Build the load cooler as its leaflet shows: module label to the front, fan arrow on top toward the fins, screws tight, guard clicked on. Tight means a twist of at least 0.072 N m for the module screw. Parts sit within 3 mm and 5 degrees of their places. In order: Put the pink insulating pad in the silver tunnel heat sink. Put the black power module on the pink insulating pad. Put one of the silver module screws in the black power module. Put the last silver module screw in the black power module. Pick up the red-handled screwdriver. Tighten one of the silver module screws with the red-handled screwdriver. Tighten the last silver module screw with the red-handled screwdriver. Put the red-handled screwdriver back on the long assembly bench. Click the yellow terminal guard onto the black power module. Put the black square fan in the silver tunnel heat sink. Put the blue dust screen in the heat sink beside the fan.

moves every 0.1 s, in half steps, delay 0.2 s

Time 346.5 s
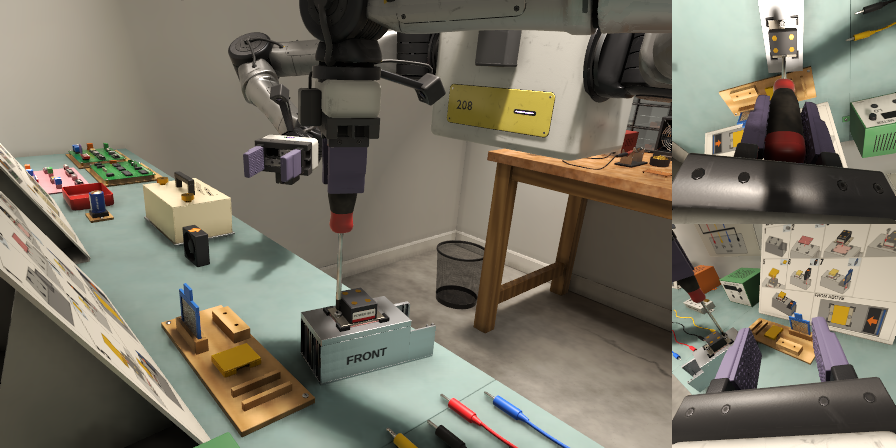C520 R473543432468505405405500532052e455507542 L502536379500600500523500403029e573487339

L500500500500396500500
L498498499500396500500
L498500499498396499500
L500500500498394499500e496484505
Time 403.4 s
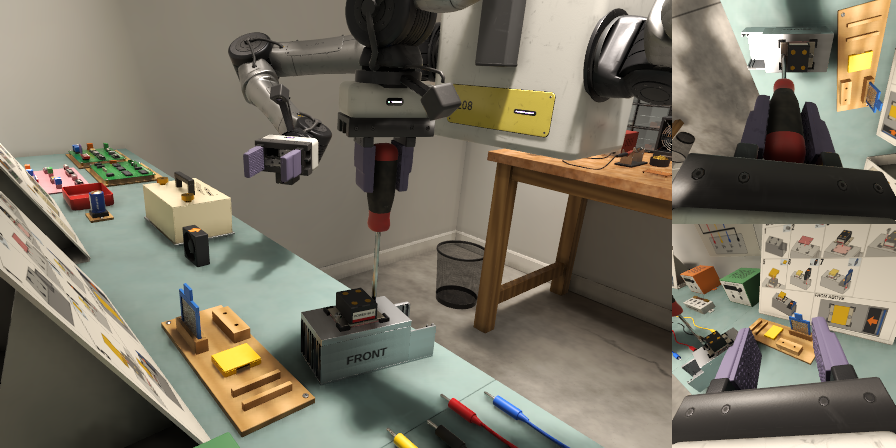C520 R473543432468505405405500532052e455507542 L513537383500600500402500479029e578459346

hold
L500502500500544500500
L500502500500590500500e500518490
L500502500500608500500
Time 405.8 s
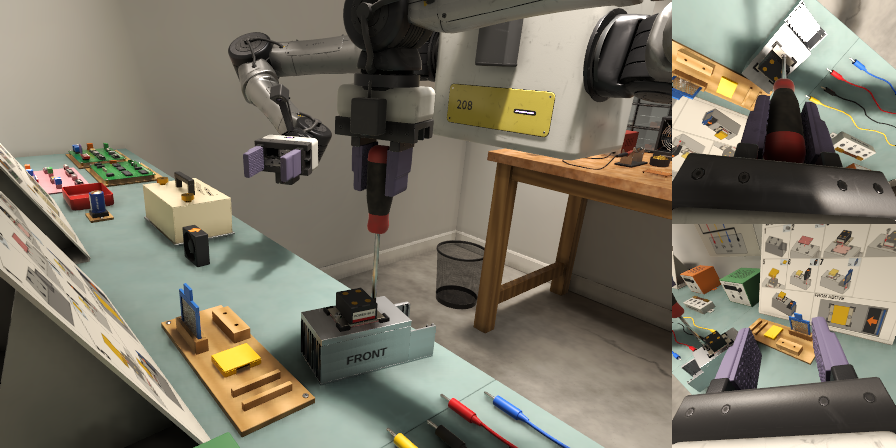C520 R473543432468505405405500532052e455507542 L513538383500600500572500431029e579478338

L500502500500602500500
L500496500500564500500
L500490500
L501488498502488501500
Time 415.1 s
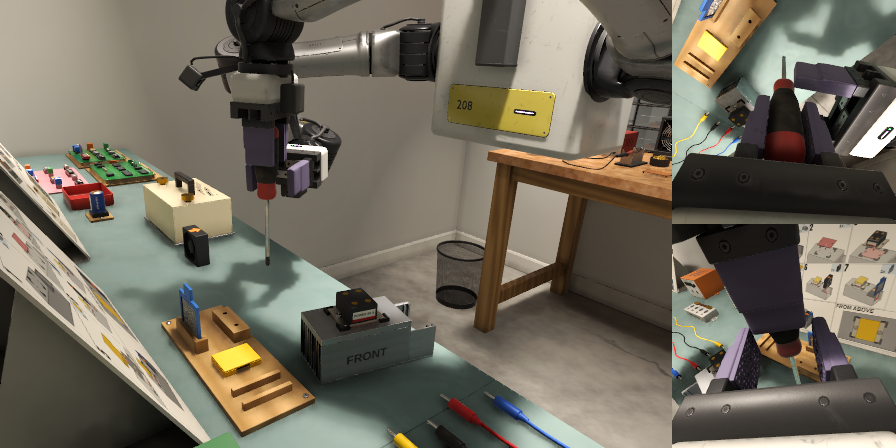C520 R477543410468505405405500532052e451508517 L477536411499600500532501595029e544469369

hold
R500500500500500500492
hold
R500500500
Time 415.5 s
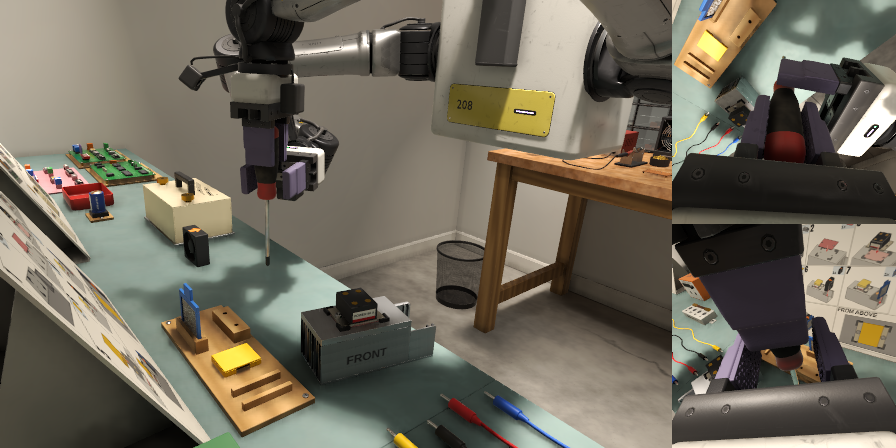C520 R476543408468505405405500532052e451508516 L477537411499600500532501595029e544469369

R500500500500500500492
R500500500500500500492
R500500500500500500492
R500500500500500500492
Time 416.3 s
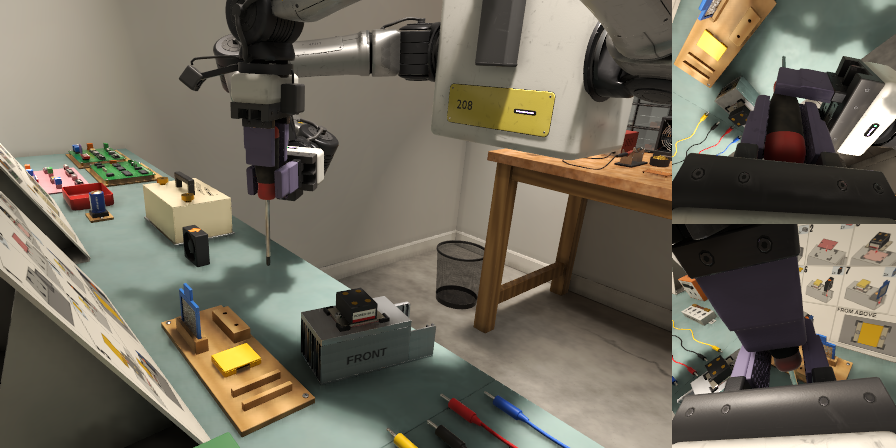C520 R476543408468505405405500532031e451508516 L477537411499600500532500595029e544469369

hold
L500500500500500500531
hold
hold
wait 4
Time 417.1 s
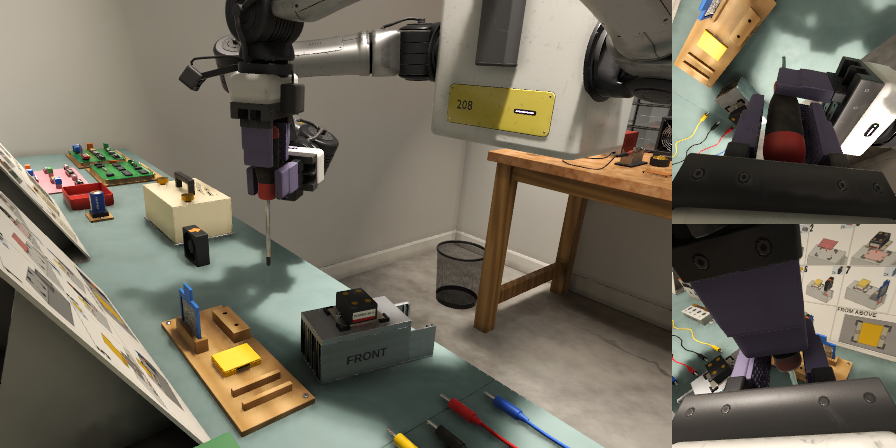C520 R476543408468505405405501532031e451508516 L477537411499600500532500595048e544469369

hold
hold
hold
L522500491
L545500484
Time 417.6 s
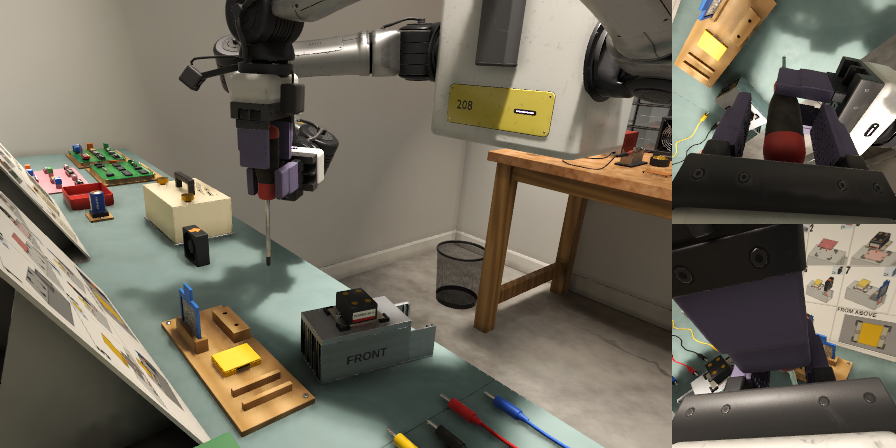C520 R476543408468505405405500532031e451508516 L477537411499600500532500595060e544469369

L564500475
L568500473
L553508470498504499500e540490463
L531518466498512499500e528502473
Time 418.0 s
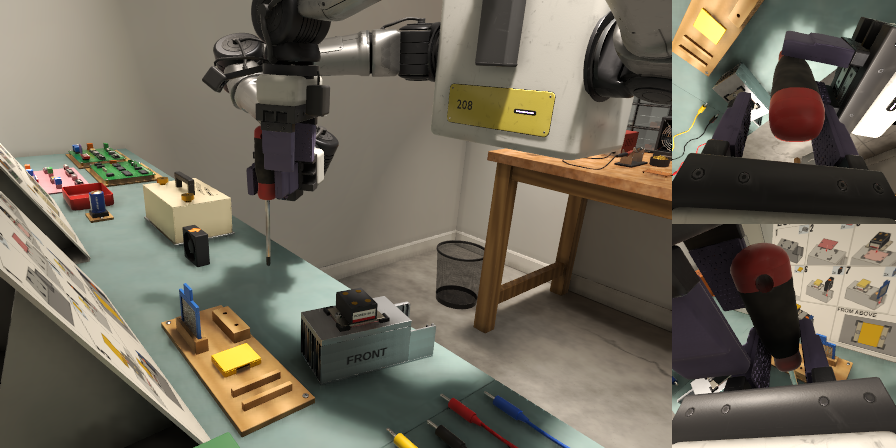C520 R476543408468505405405501532031e451508516 L489537407499600500532501595060e552466361

L498534456500520500500e511524478
L474548448501526498500e499542482
R500498500 L457556440501532498500e486554489
L450560437500536500500e482558494
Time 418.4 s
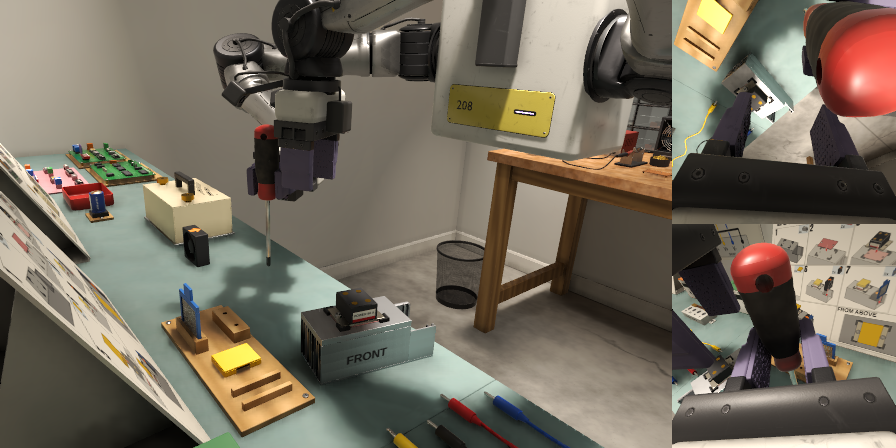C520 R476543408468505405405501532031e451508516 L490543398499600500545501589060e555471356

L447564437498538499500
L447566437498538499500
R498506506506504499500 L449566439500536500500
R493510512514510495500 L453570442499532502500
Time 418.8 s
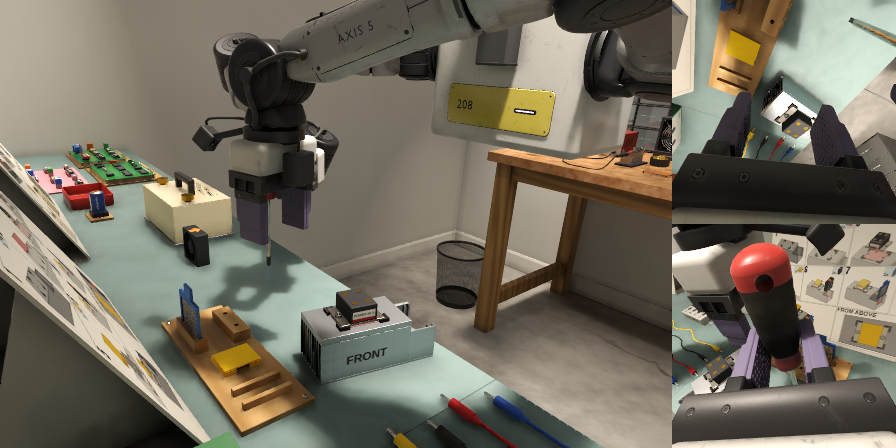C520 R476543408468505405405500532031e451508516 L480557384500600500567500574060e551484355

R491514518520518493500 L462574457499524502500e477556518
R488518523526522489500 L475576474499516502500
R488520526528524486500 L487566488499508502500
R488520529526524485500 L495550496
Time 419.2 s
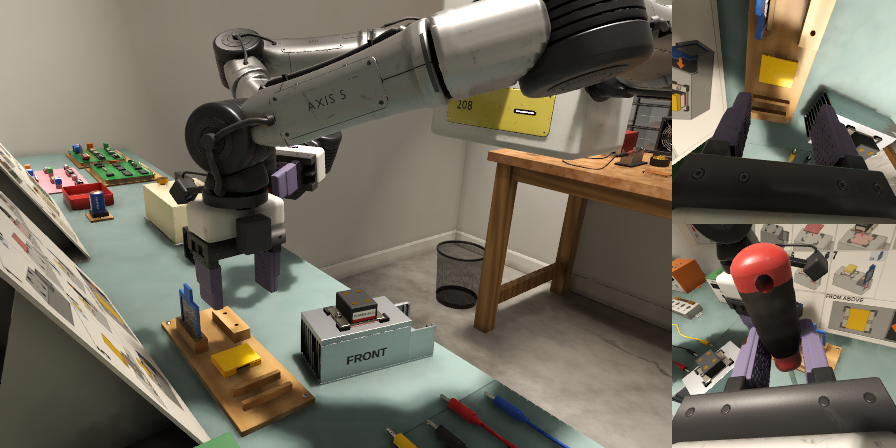C520 R474547413457522413410500545031e451505515 L472574374500600500580500560060e546497358

R490520527525524484500e498474489 L500528500500502500500
R490520527525524484500
R490518527524524481500
R490520530524524481500
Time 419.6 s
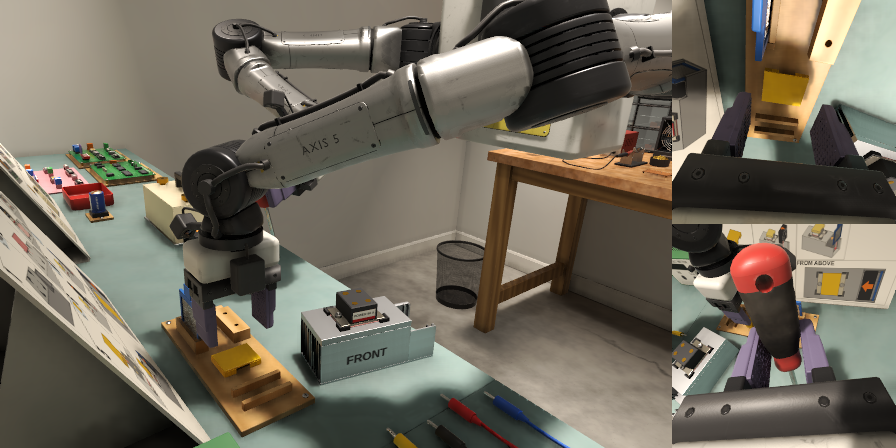C520 R472551418447541426418500558031e451500513 L472579374500600500581500559060e545502359

R490520530523526480500
R491520528521526478500e500484490 Le501500498
R491520528520526477500
R490520530520526477500
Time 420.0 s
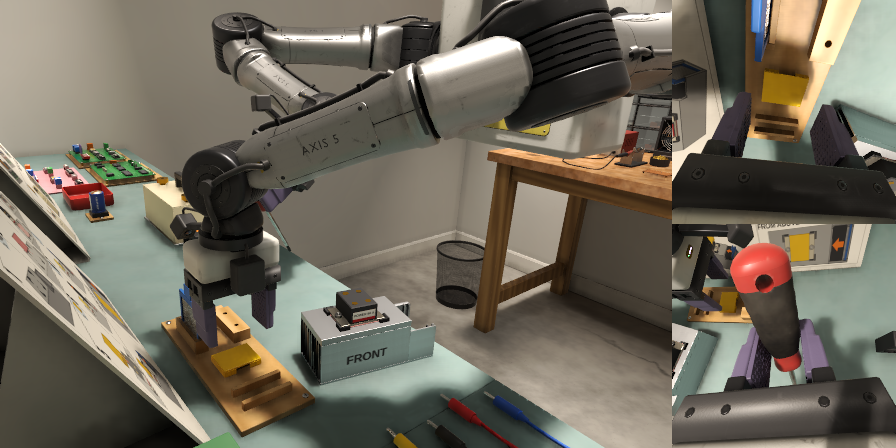C520 R470555424443560444431500572031e451497511 L472579374500600500581500559060e545502359

R490520530517526478500
R493520530517528478500
R494520531515528476500
R493520530512528477500e500500507
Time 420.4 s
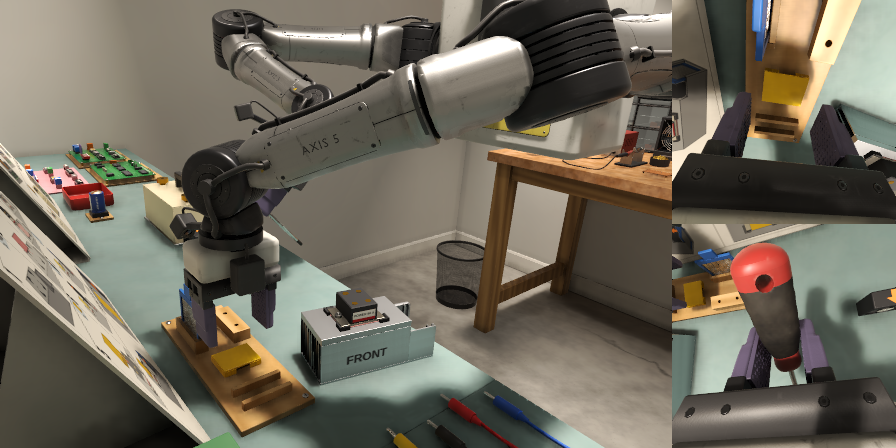C520 R468560432446578467448500586031e451497512 L472579374500600500581500559060e546502359

R492522531511528476500e501502508
R493520530510530477500e500506510
R494520531508530476500e501512516
R494520528507530478500e498512519
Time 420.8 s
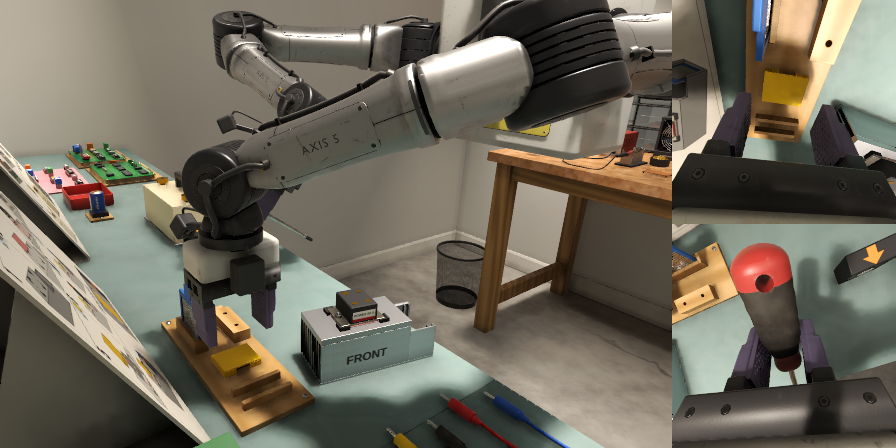C520 R466564437454587483465500594031e451497514 L472579374500600500581500559060e546502359

R494522528504530478500e498510519
R494520528503532480500
R494522531503534480500
R494522528502534481500
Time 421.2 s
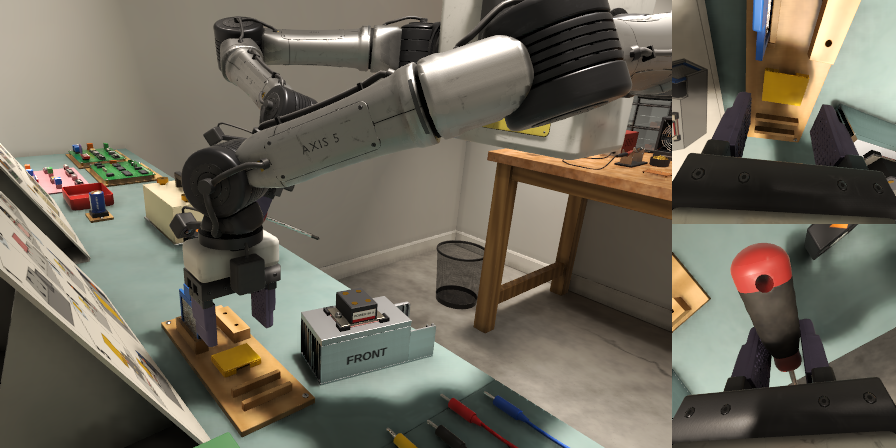C520 R465569443467594495488501599031e451500518 L472579374500600500581500559060e546502359

R494522528499534482500
R492522527498536483500
R492522527498536486500
R495522526497536488500
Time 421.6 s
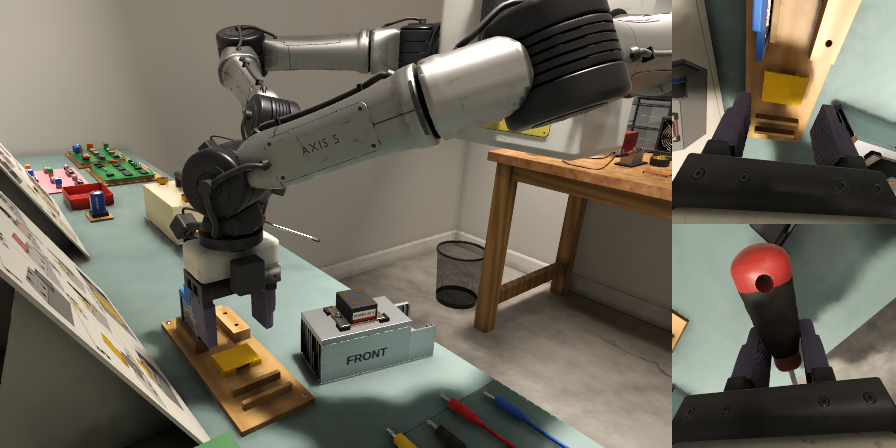C520 R464573449480598502514500599031e451504523 L472579374500600500581500559060e546502359

R494522525496538489500
R494522525496538489500e505510524
R494522525496536489500
R494522525494536491500
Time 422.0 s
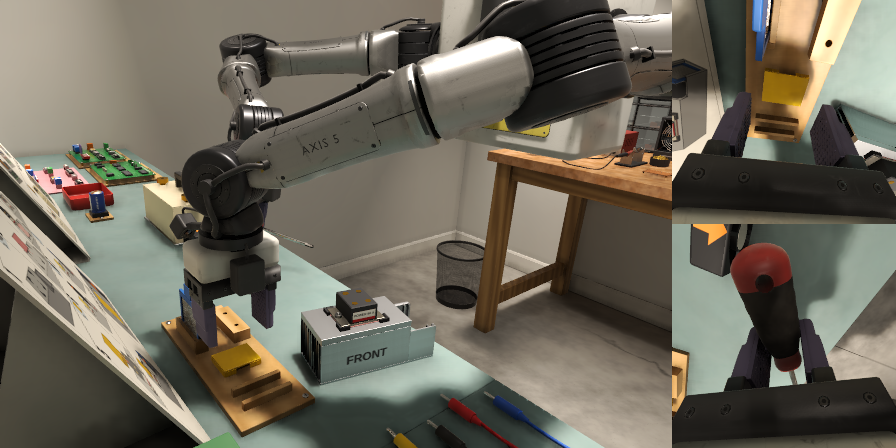C520 R462578455489599504541500591031e452507529 L472579374500600500581500559060e546502359

R492524524493536492500
R493524522493534492500
R494524518495528494500
R495524514496522495500
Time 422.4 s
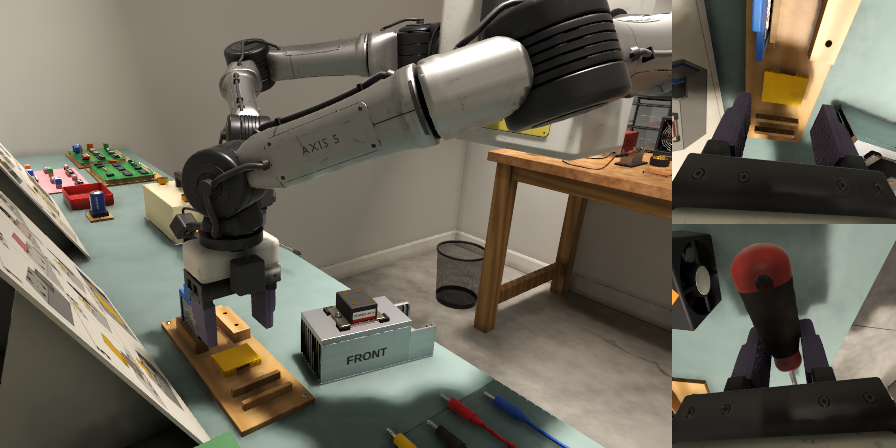C520 R461583460497600502563501578031e453510536 L472579374500600500581500559060e546502359

R497530508498514496500
R499534504498506499500
R502530501
R500520500
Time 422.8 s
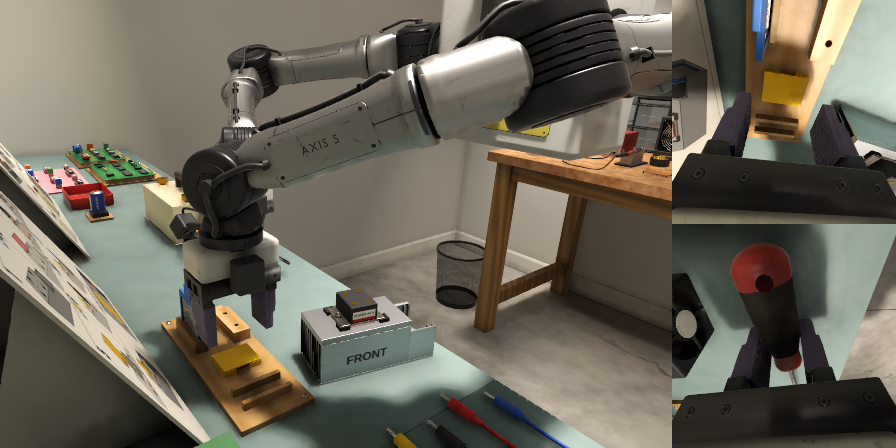C520 R460590462500600500571500570031e454514538 L472579374500600500581500559060e546502359

hold
R500502500
hold
R500500500
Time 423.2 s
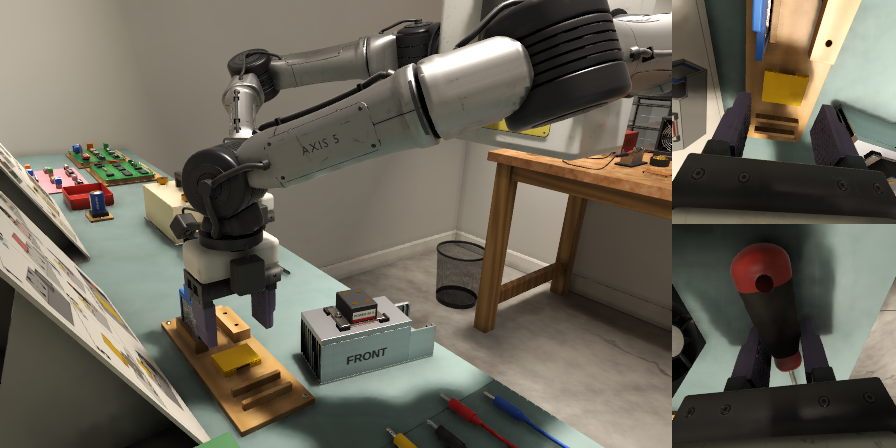C520 R460593462499600500571501570031e454515538 L472579374500600500581500559060e546502359

hold
hold
R500502500
hold
hold
R500502500500500500521 L500500500
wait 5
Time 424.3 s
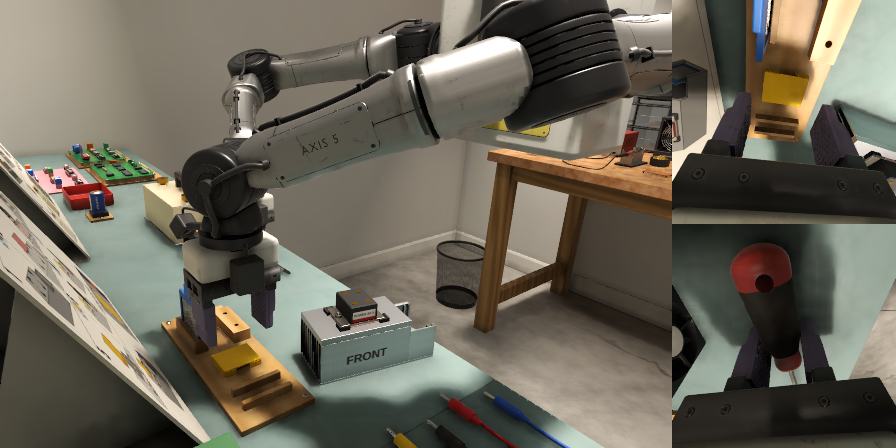C520 R460593462499600500571501570038e455515538 L472579374500600500581500559060e546502359

hold
hold
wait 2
R500482500e498488499
R500464500e498478503
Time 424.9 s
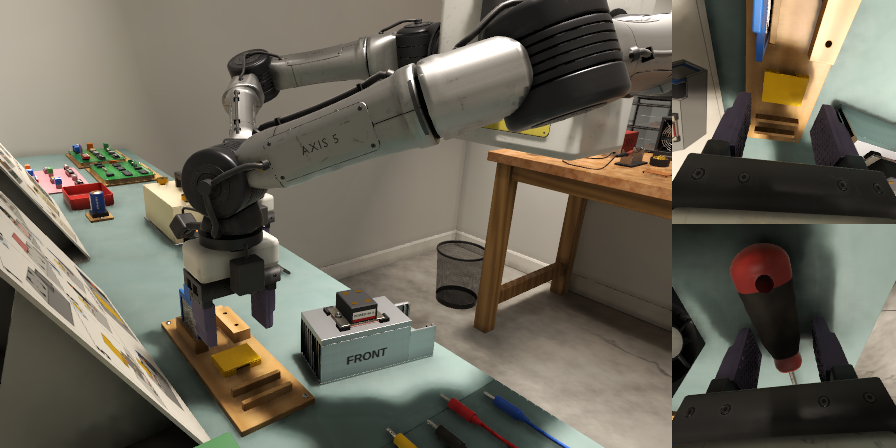C520 R460593462499600500571501570052e455515538 L472579374500600500581500559060e545502359

R498450499e498474506
R500448500
R500452500
R500464500
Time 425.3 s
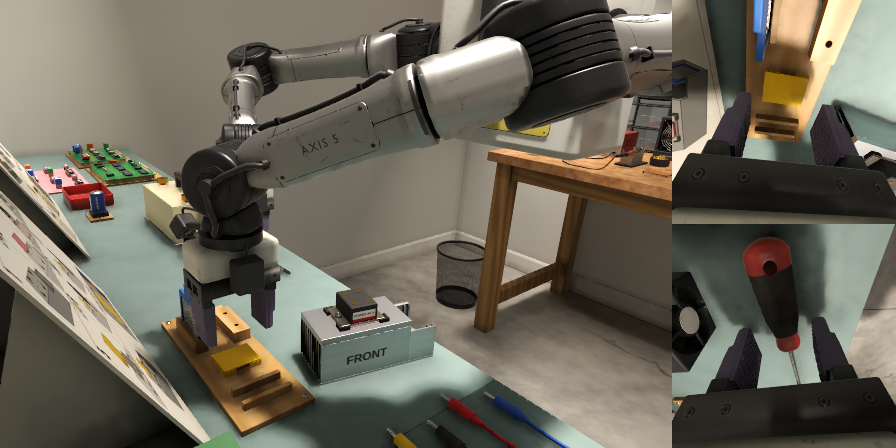C520 R460584462499600500571501570052e454510539 L472579374500600500581500559060e545502359

R500480500
hold
hold
hold
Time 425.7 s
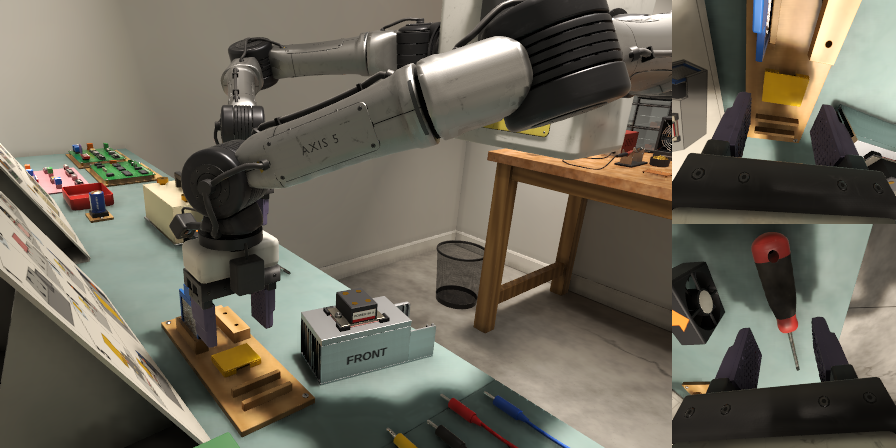C520 R460579462499600500571501570052e454508540 L472579374500600500581500559060e545502359

L499518502
L499534502
L499542502
L499538502
R500500500 L499534502
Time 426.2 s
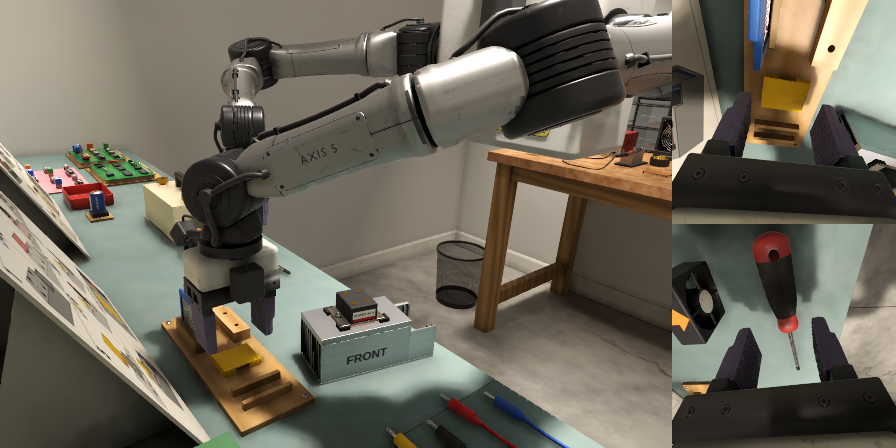C520 R460579462499600500571501570052e454508540 L471584374500600500581500559060e545506360

L500526500e494510508
L500516500
hold
hold
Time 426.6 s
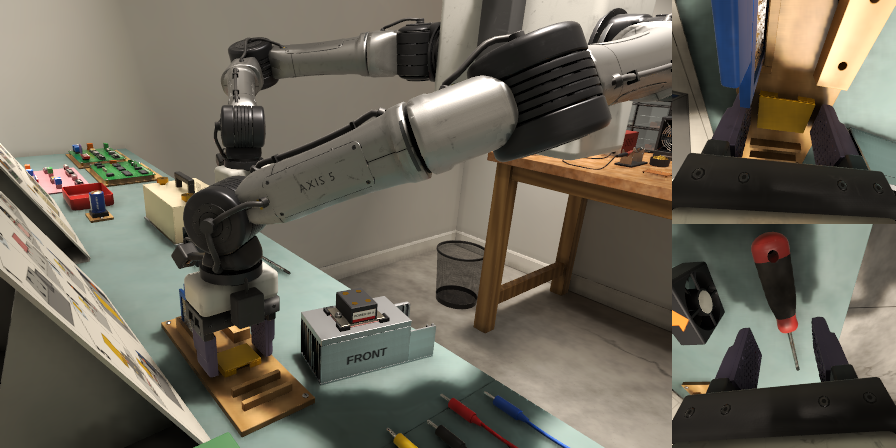C520 R460579462499600500571501570052e454508540 L471590374500600500581500559060e544509362

hold
L500500500500502500493
hold
L500500500500500500500
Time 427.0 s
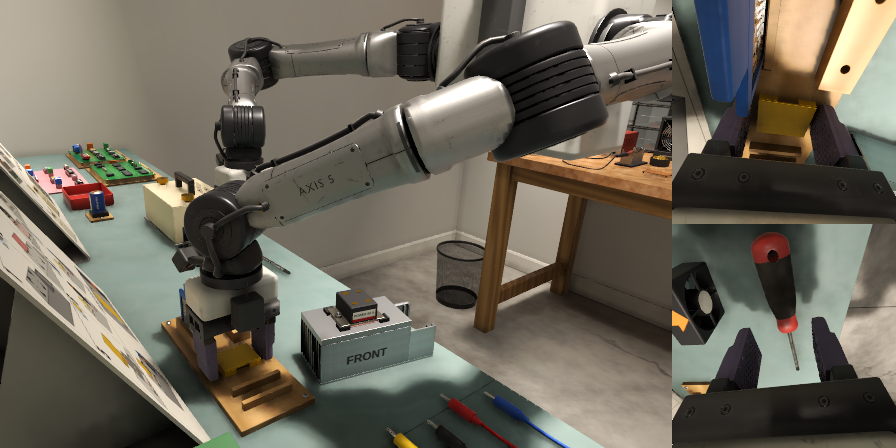C520 R460579462499600500571501570052e454508540 L471590374500600500581500559060e544509362

hold
hold
L500500500500500500493
hold
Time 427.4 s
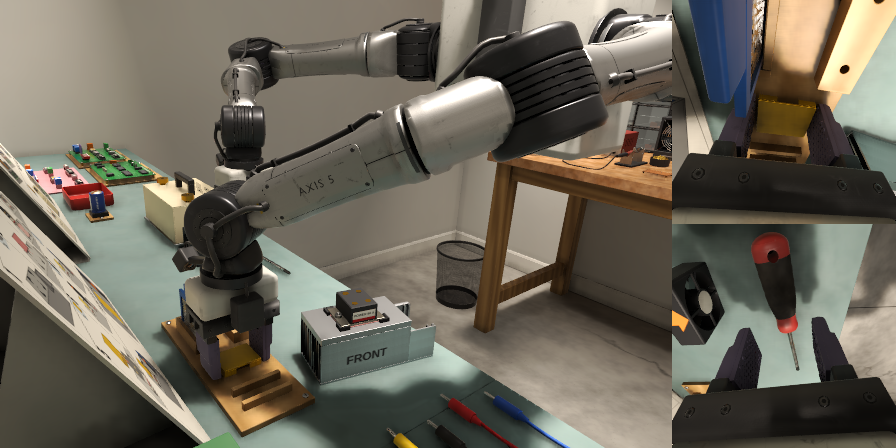C520 R460579462499600500571501570052e454508540 L471591374500600500581500559053e544509362

L500500500500500500493
hold
hold
hold
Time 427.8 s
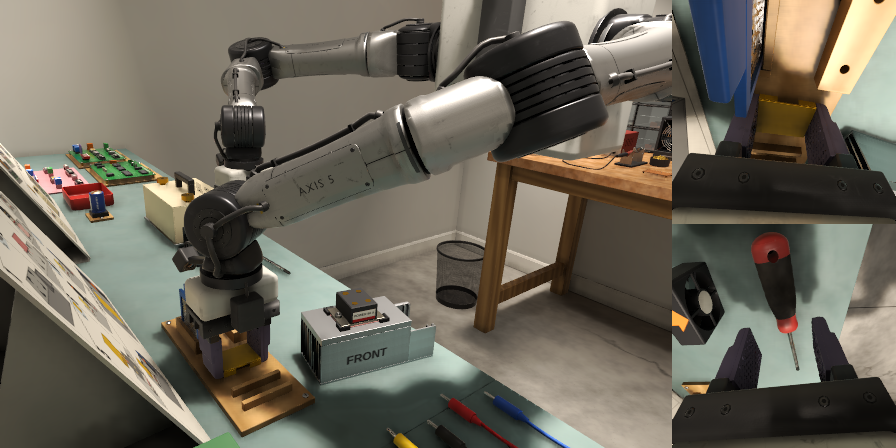C520 R460579462499600500571501570052e454508540 L471591374500600500581500559047e544509362

hold
R496498499500492500524 L503474500500498500500
R491494496500484500500 L506450499500494500500
R486492492500476500500 L513440500500484500500
R483490492500470500500 L525446504500474500500
R482490494500466500500 L534454505500468500500
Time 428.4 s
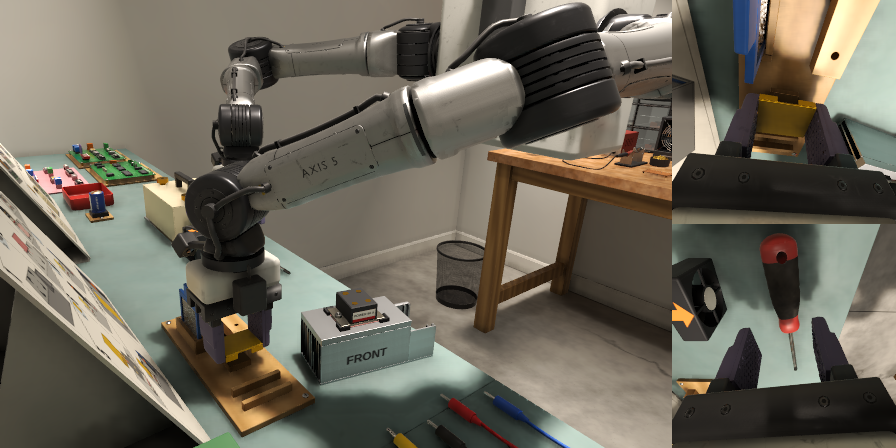C520 R458578461499600500563501577055e454508540 L473582374500600499578500563047e546503359

R480490493500464500500 L535462506501464498500e525458476
R482488491500464500500 L535470506501460498500e522460481
R482488491500464500500 L536474505500460500500
R480490493500464500500e497490490 L538480506500462500500
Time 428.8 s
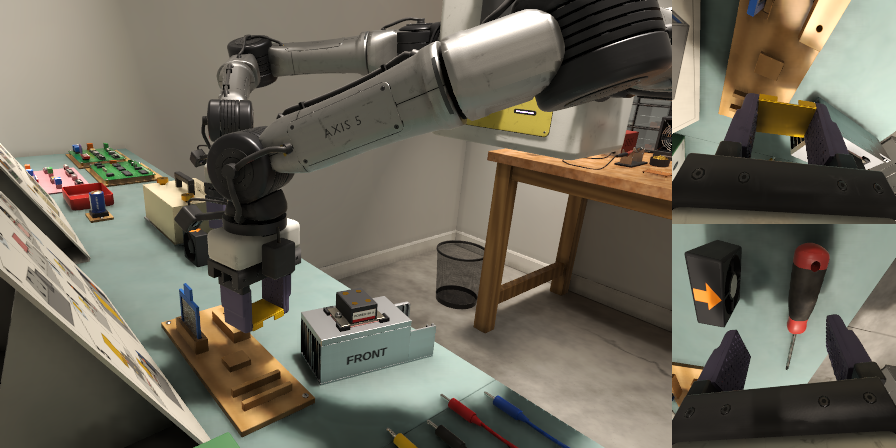C520 R455575459500600500541500591076e454506538 L480574376500600500558500581047e551494354

R480490493500464500500e497488490 L538482506501462498500
R480488493500464500500e497488490 L535482506501460498500
R482488491502464501500 L535484506500460500500
R482490491502464501500 L538484506500460500500
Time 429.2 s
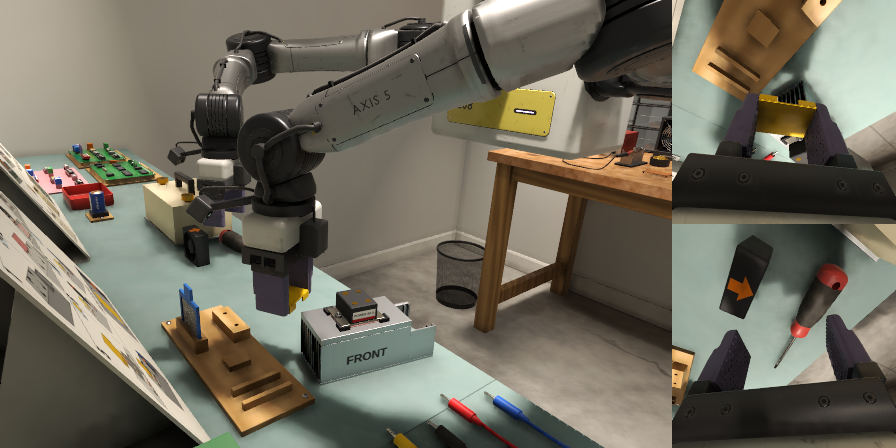C520 R450573458500600500512500599076e453504537 L488569377500600500529500596047e556488350

R480490493500464500500 L539484504500462500500
R480490493500464500500 L536484505500462500500
R479488492500464500500 L535484506500460500500e523474490
R482488491500462500500 L535484506502460501500e522472491
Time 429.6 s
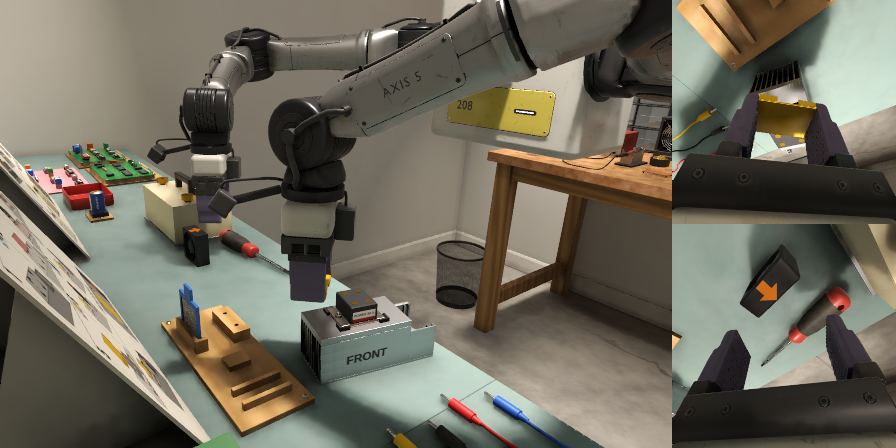C520 R446571456500600500489500599076e453503535 L496566378500600500505500600047e562484347

R480488493500464500500 L536484505501462498500
R480490493500464500500 L535488506501462498500
R480490493500464500500 L532494507500464500500
R482490491500466500500 L526502505500472500500
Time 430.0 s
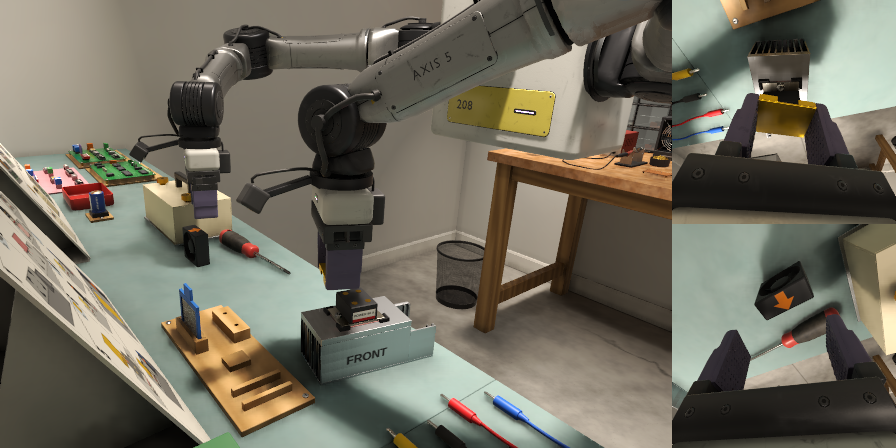C520 R442568454500600500462500593076e452502533 L503563380500600500476500597047e566479345

R483490492500468500500 L520514503500480500500
R486492495499474502500 L510528500
R490494497500482503500 L504536501500496500500
L499526502
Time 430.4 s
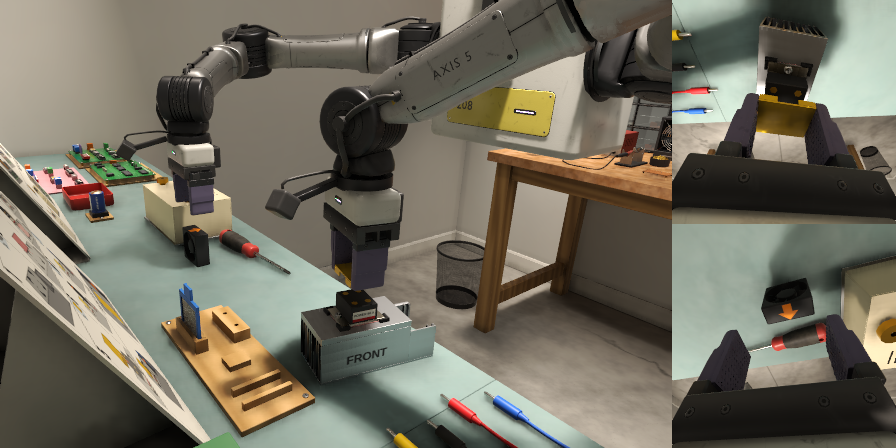C520 R439566453500600500442500581076e452502532 L508566380500600500461500592047e568479343

R498498499500498500500
L500502500
hold
hold
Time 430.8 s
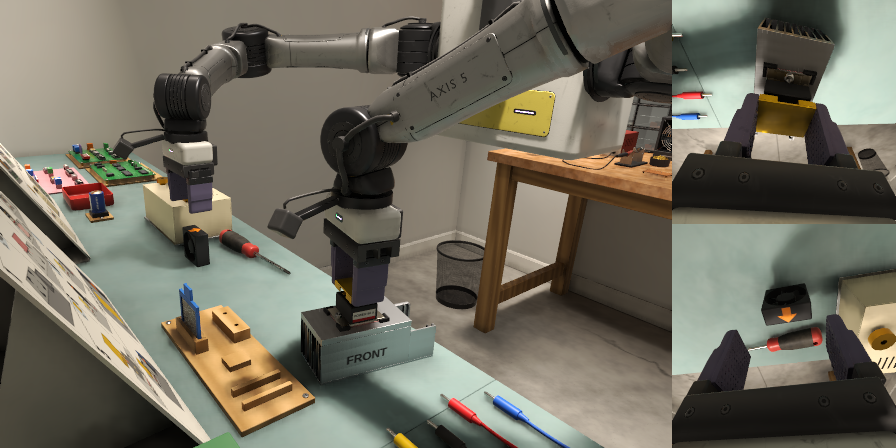C520 R438566452499600500439500579076e452502531 L507569381500600500460500592047e567481344

hold
L498506499
L498514499501500498500e491502506
Re500492497 L500516500e492504504
R500500500 L499512502
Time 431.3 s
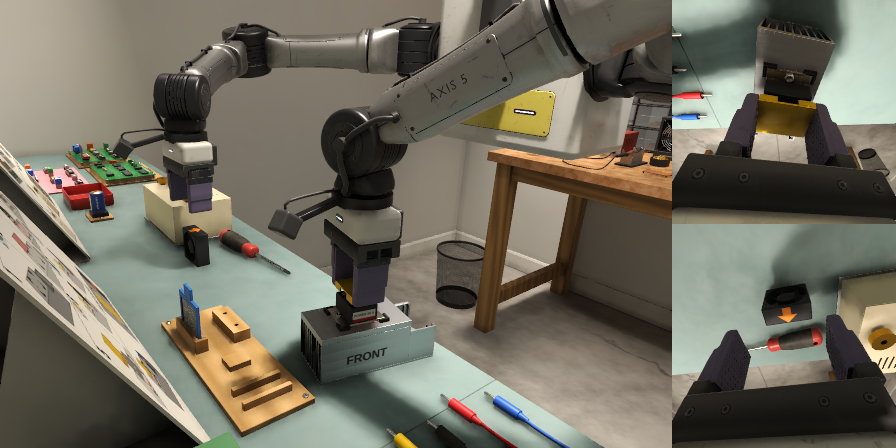C520 R438566452499600500439500579076e452502531 L507571381500600500460500592047e567482344

L500508500
L500504500
hold
hold
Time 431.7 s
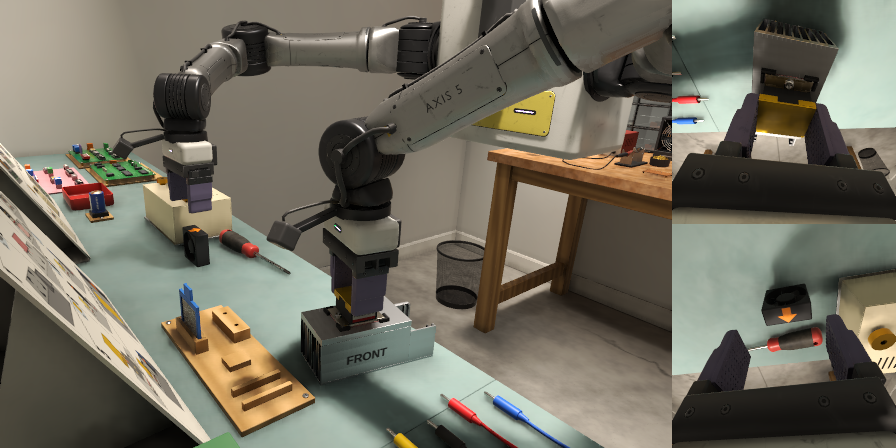C520 R438566452499600500439500579076e452501531 L507572381500600500460500592047e566483344

L500506500500500500490
L500512500e505518494
L500516500e507528490
L500520500e502528494
Le501522496
hold
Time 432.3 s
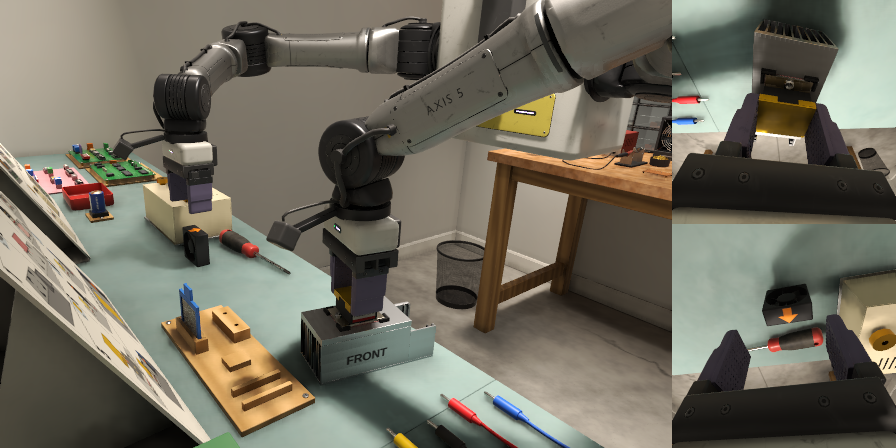C520 R438566452499600500439500579076e452501531 L507572381500600500460500592047e567485343

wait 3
L500514500
L500508500
L500502500
L500496500
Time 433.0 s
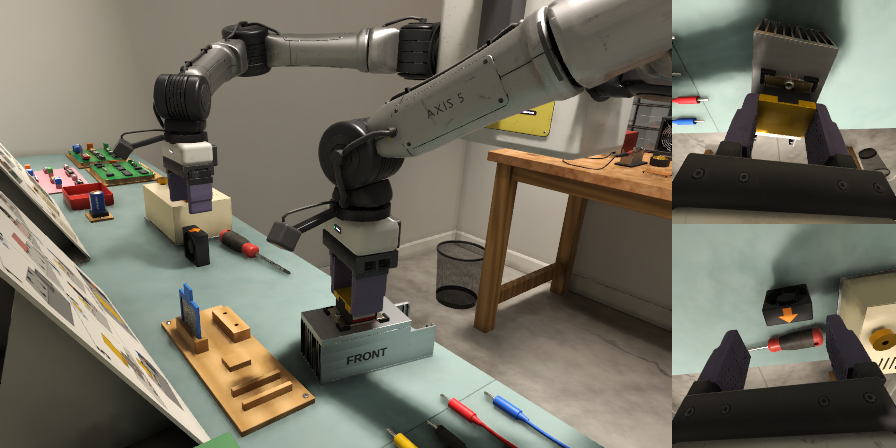C520 R438566452499600500439500579076e452501531 L507572381500600500460500592047e567486343

hold
hold
L500496500500500500510
hold
hold
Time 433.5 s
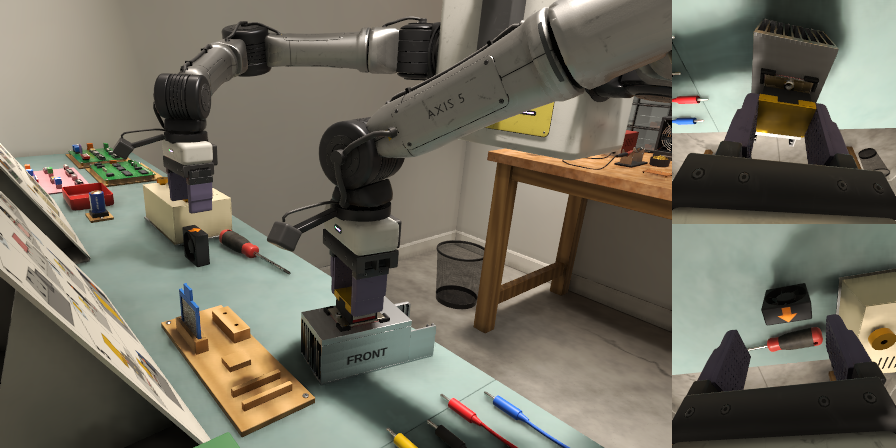C520 R438566453499600500439500579076e452501531 L507572381500600500460500592047e567486343

hold
hold
hold
hold
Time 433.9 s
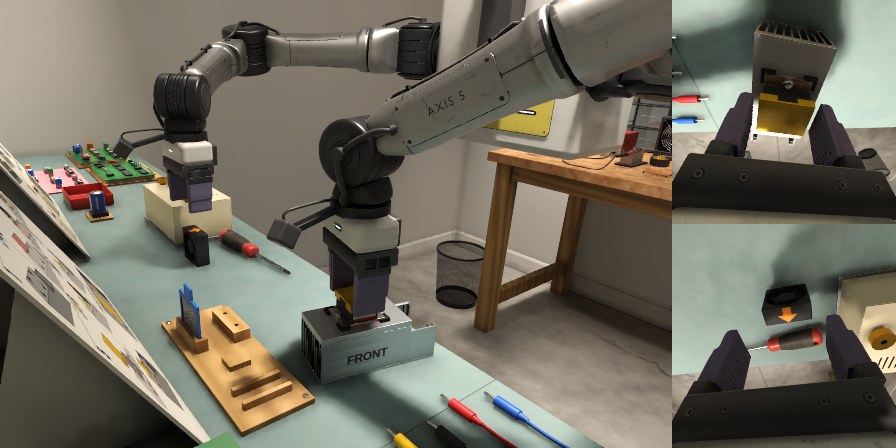C520 R438566452499600500439500579076e452501531 L507572381500600500460500592057e567486343

hold
R497510500 L500478497
R496518502501500498500 L503456492500500500503
R498520503 L515444476
R499516502 L531448458
R500510500 L544456438e570472473
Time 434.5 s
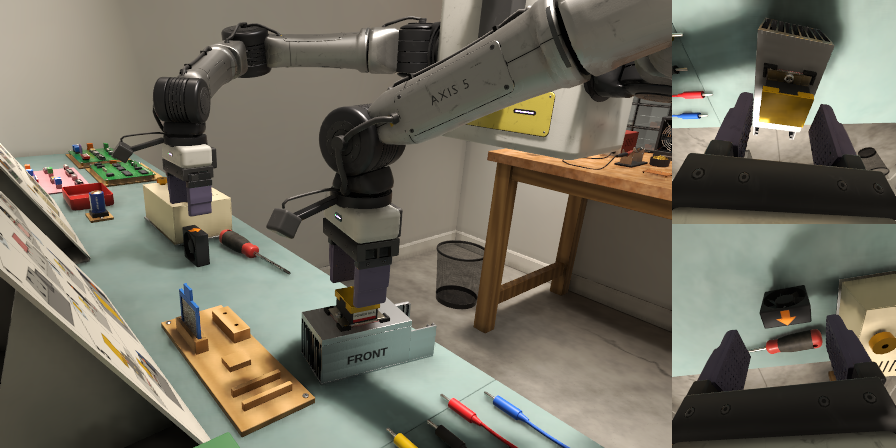C520 R437568453500600500439500579076e452502531 L508566380500600500460500592057e571482341

L554466425e582476471
L559472419
L559474419
L556476422
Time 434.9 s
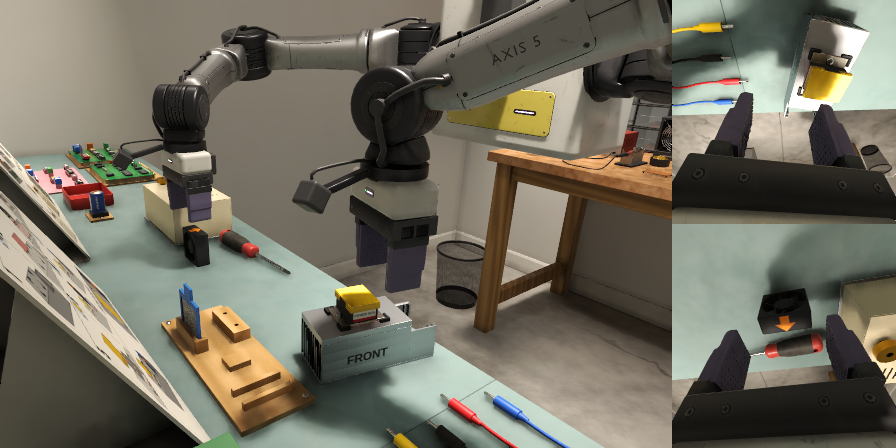C520 R437570453500600500439500579076e452503531 L520556364500600500460500592059e589477335

L551478429
L541484443
L528488459e547518491
L514494478
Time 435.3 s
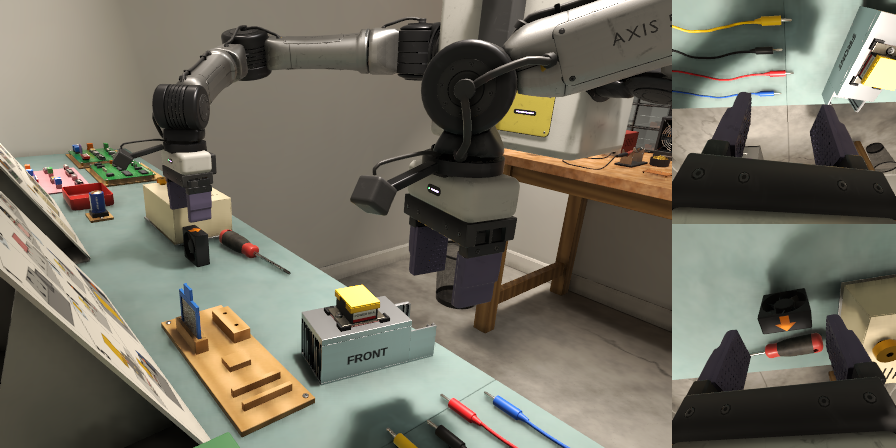C520 R437570453500600500439500579076e452503531 L530552350500600501460500592060e605478332

hold
hold
hold
R500518500 L500500500
